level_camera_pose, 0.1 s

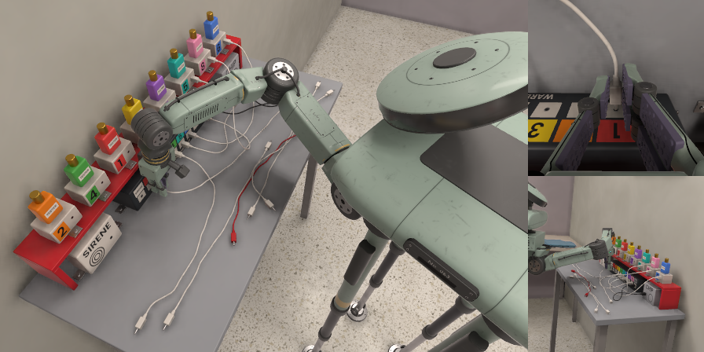R -283 844 597, -14 99 7, -40 0 -92, 13. Base. Camera 894, 0 80 60, 100 0 0
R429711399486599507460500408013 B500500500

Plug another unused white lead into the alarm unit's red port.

R428711400486599507460500409000
